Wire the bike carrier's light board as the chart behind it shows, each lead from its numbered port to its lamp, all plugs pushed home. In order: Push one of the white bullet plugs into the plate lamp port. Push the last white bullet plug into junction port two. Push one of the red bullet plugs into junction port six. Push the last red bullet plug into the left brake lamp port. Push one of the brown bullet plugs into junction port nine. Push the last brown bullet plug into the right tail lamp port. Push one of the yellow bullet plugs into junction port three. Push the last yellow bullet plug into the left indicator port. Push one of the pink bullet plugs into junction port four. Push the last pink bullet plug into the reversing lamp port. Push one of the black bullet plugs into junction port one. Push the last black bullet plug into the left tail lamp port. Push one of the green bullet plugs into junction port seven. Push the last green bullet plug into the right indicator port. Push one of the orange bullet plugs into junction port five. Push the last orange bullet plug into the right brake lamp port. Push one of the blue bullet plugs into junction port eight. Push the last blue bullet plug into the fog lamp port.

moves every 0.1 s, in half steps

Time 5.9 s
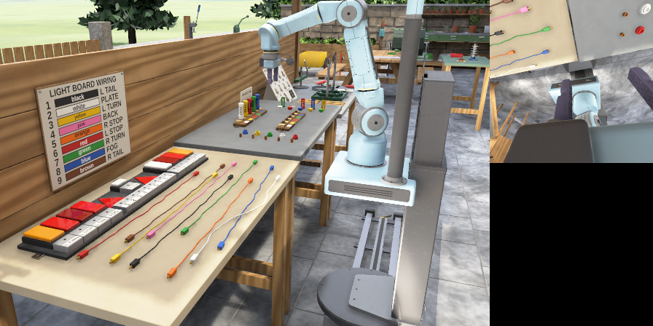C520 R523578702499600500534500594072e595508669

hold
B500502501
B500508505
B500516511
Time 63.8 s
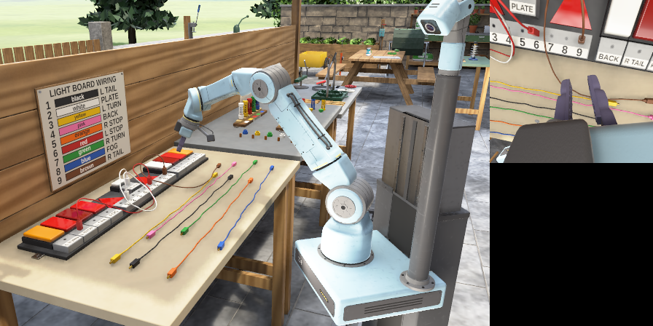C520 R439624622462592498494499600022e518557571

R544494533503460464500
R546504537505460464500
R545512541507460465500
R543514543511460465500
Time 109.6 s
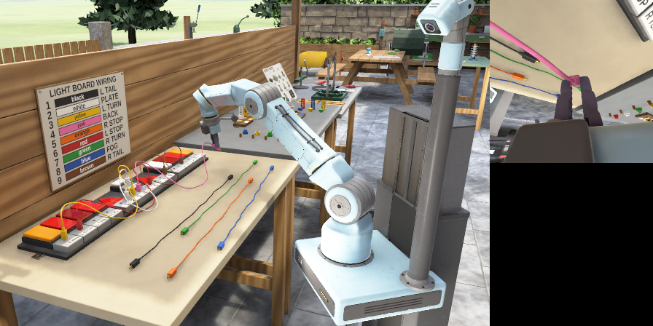C520 R468632657513599508452499588012e514573591

R443480460485540536500
R433486468487540536500
R426488473491540537500
R427492479495540538500
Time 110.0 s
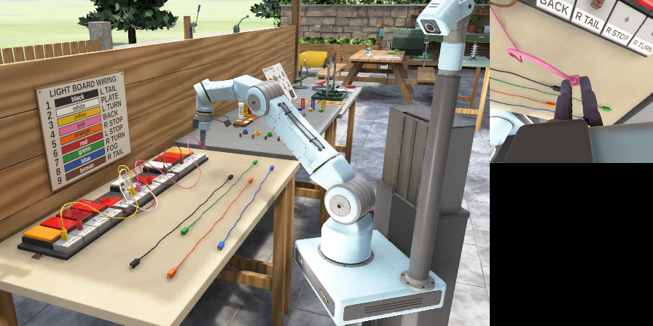C520 R454628649486599498481500598012e515571590

R425498477497540538500
R425502477501540539500e496480467
R429508478504540540500e496476460
R438520482506538540500
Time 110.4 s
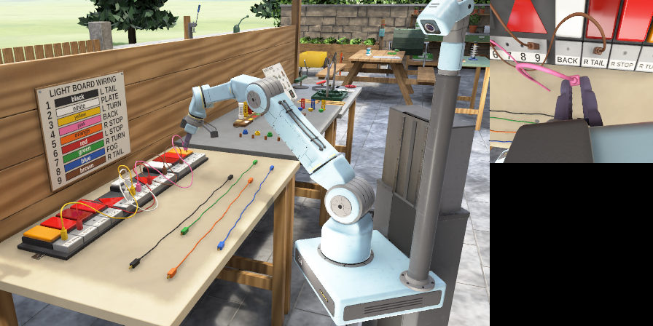C520 R438628644459591505511500599012e514567584

R449532488509538536500
R462544495510534531500
R474548499510526524500
R485540505506516513500
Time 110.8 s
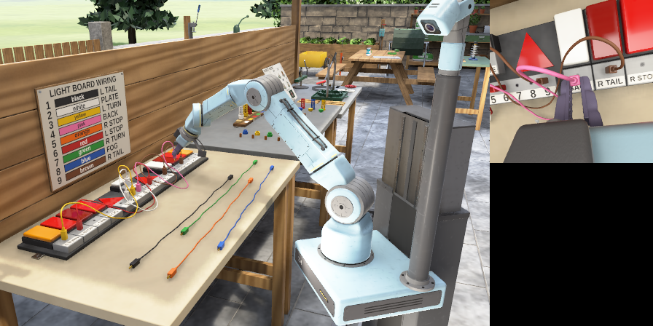C520 R429636642442578521535500594012e514566580

R493528505503506505500
R498514502
R500506500500500500500
hold
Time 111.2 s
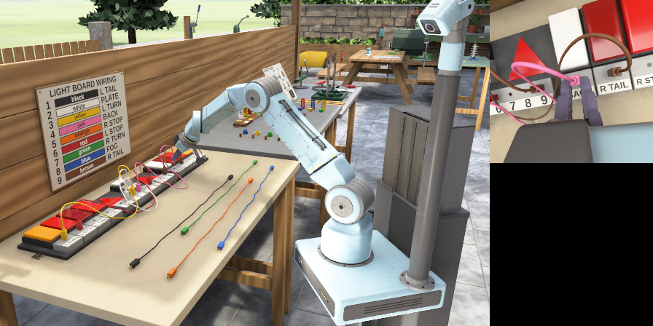C520 R428640643441577524537500593012e513567581

hold
R500508500500500502500
R498516500
R498520502500500502500
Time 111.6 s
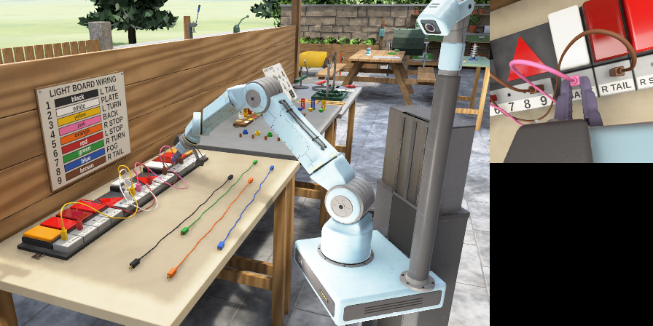C520 R428642643440576524537501593012e513567582

R500518500
R502520500
R500524500
R500532500
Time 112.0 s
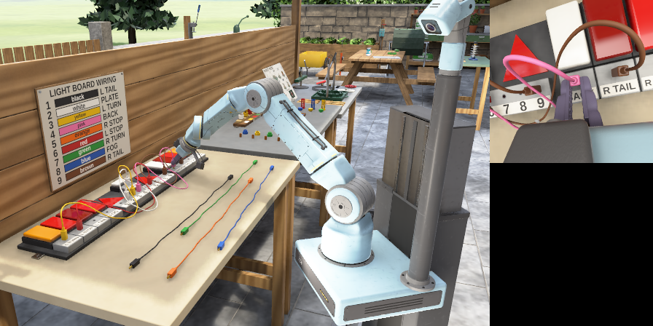C520 R428644643439575525538500593012e513568584

R498540500
R498540500
R498522500
R498512500
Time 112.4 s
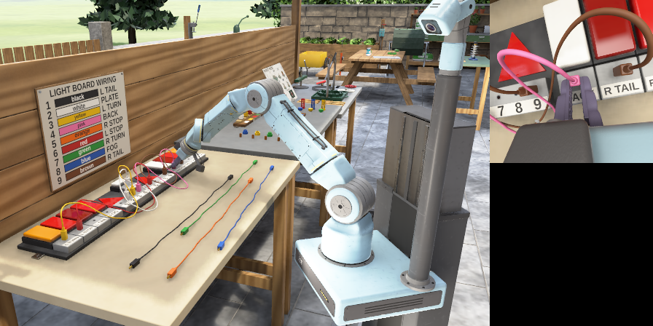C520 R428646643438575525538500593012e514569585

R498500500
R498498500
hold
hold
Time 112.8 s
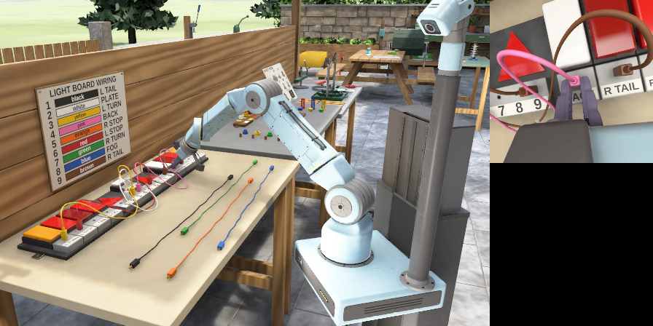C520 R428646643440576524538501593012e513569584

R498498500500500502510
R498498500500500502507
hold
hold
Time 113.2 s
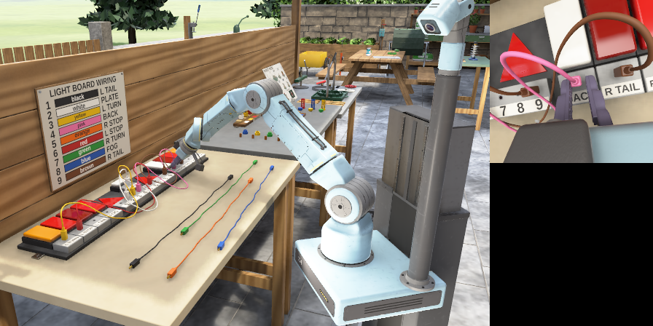C520 R427646643439576524538501593019e513569584

R502498498
R503494494
R508488491
R512480492
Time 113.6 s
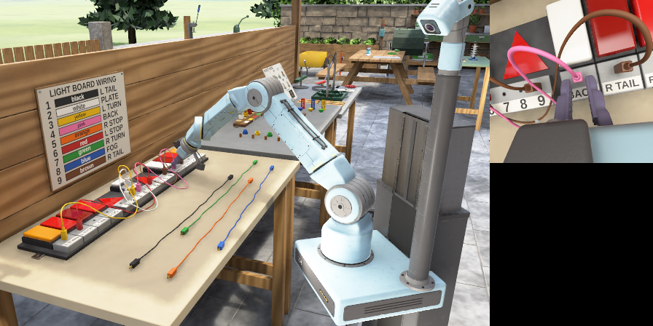C520 R429644641439576524538501593019e514567584

R520468492498498498500
R527454489497492493500
R527444487494484487500
R525444485492474476500
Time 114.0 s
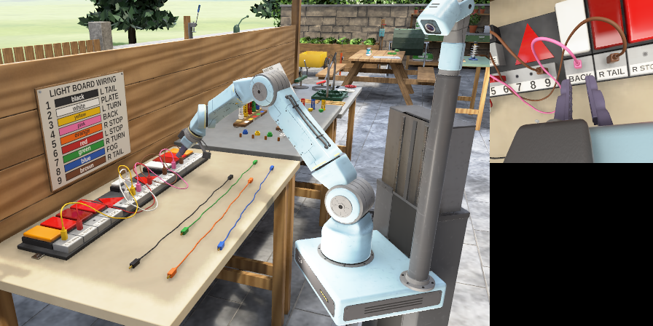C520 R434634639443580517530501596019e518562580

R525452485492468468503
R529454487493464464500
R533460486495462462500
R540470483497462463500
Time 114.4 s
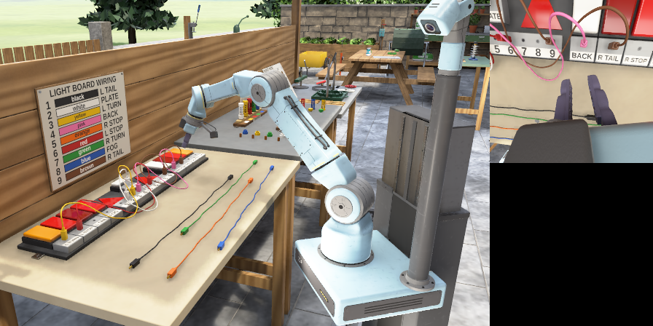C520 R441625636464593501503500600022e517562580

R547482481499462463500
R553494480501462462500
R553506478505462464500
R555514478507460463500
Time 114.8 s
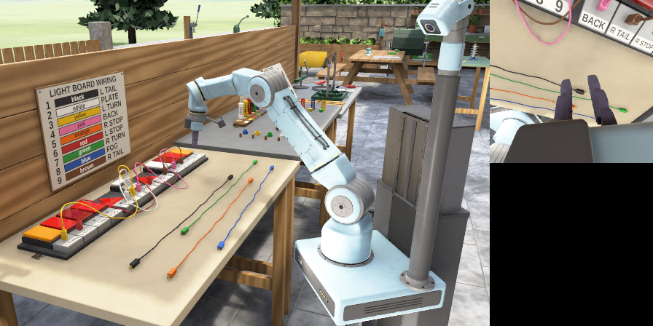C520 R452624631491600498475500597022e517562579

R555516478509462463500
R554520482511462463500
R554520482515460466500
R552520484519460467500
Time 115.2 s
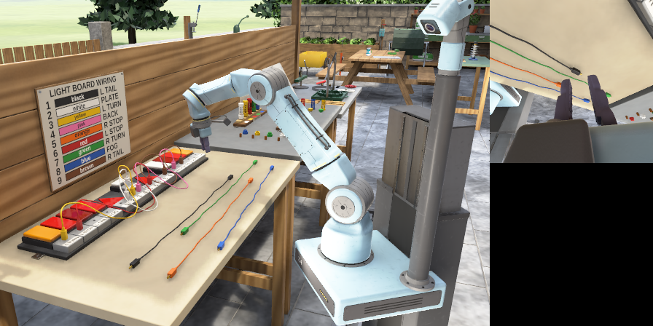C520 R464628628516598509449500586022e516560573

R552520484520462469500
R552522486522462470500
R549522487524462472500
R543526490525462474500
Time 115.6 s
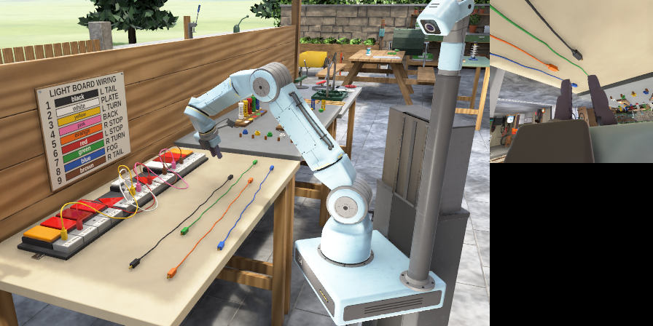C520 R475633625530589533427500568022e518555564

R538532495527462475500
R530536502531464478500
R521542508530464481500
R514546513530464483500
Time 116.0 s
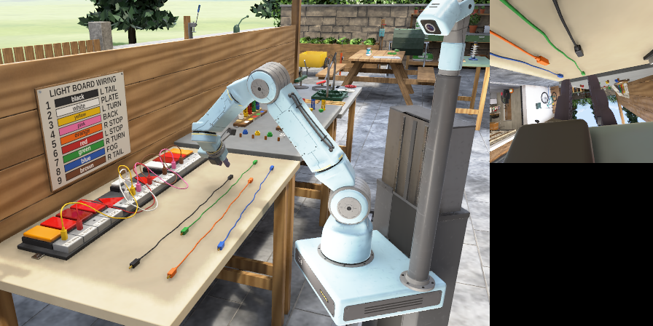C520 R481642626530574560411500545022e516554555

R508544514525470487500e462522464
R504536509518480491500e465522473
R501522506511488496500
hold
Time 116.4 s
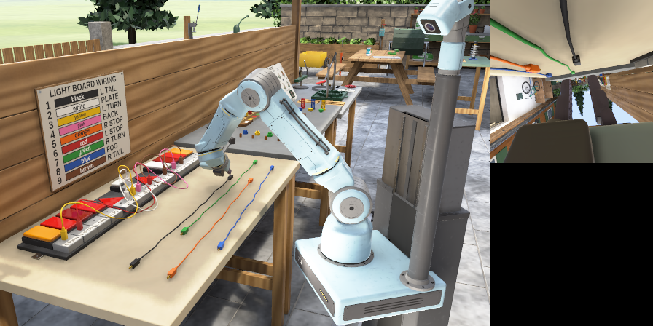C520 R482648628525565572405500533022e509558550

hold
R500500500
hold
R501504504
R504510513
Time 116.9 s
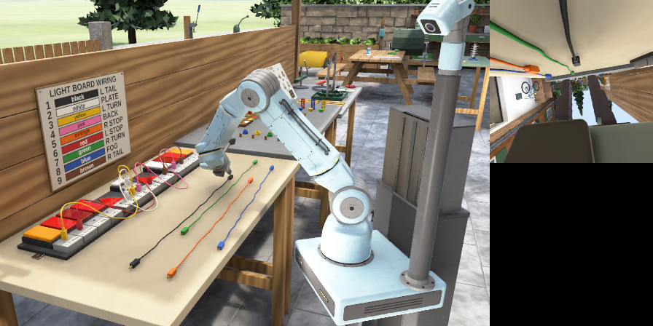C520 R482649629525565572405500533022e509558550

R508518522
R511526529
R512528531
R509526528
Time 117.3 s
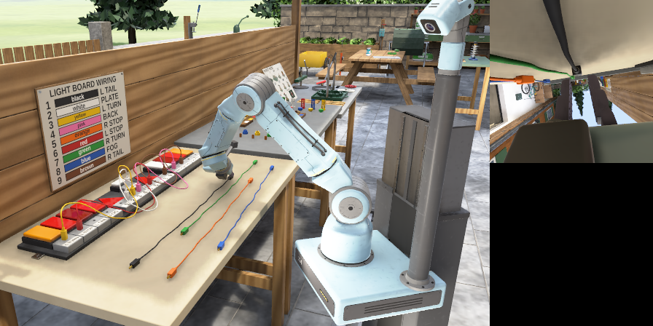C520 R484654635525565572406500533022e506562554

R508520524
R505512515
R503506507500500500478
R497502504
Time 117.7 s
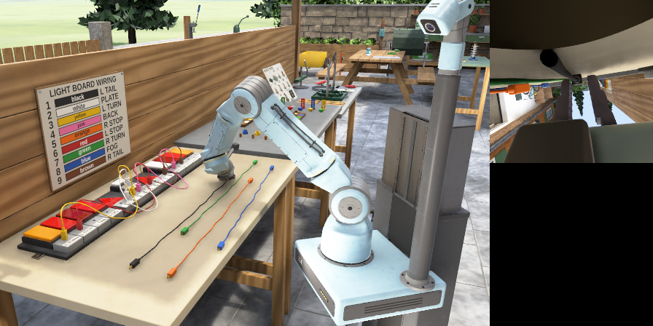C520 R485657638525565572406500533018e504564556

R495500503
hold
hold
hold
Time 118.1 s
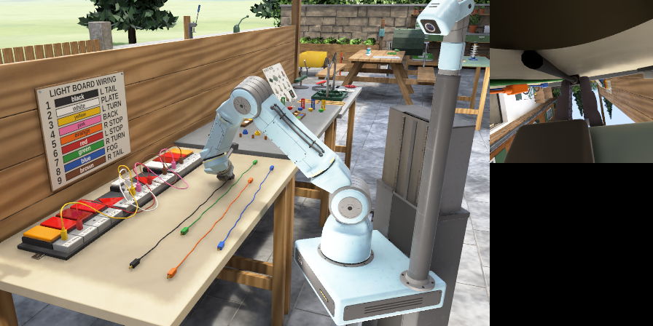C520 R484657638525565572406500533012e504564557

hold
hold
R498484498498504502500
R495466493493508503500
R487446483484518507500
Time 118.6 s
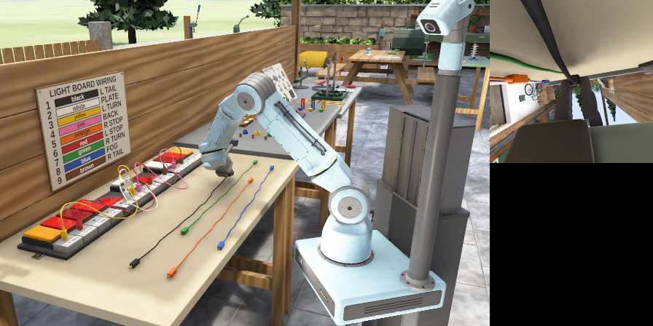C520 R483652637527568568407500537012e507562557

R475438471475526511500
R460442455470532517500
R446452441470536519500
R436462432469538521500
